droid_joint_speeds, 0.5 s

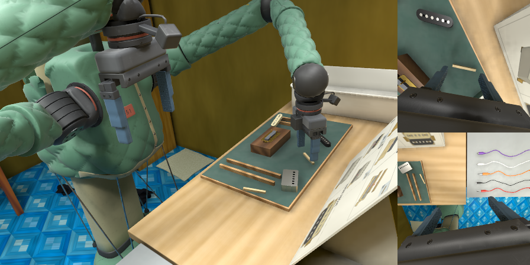R joints 131 70 -97 118 -63 110 -128, 561 -400 329, 0 0 -100, 0 -100 0, 110. L joints 114 28 -116 104 108 -72 104, 744 33 47, 0 1 -100, 58 -82 -1, 72. Torso joints 466. Camera 866 -745 515, -47 76 -45, 88 46 -13

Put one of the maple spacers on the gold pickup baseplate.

[0.00, 0.00, 0.00, 0.00, 0.00, 0.00, 0.00, 0.00, -0.02, 0.01, -0.01, 0.01, -0.03, 0.03, 0.01, 0.34, 0.000]
